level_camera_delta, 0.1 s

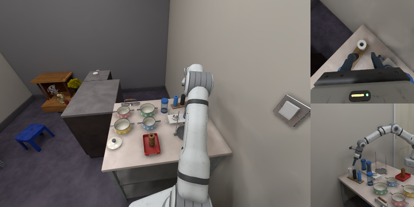R 281 544 838, 23 91 35, 84 0 -55, 54. Base. Camera 1491, 0 63 78, 100 0 0

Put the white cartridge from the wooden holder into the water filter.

R528511536504502497500 B500500500
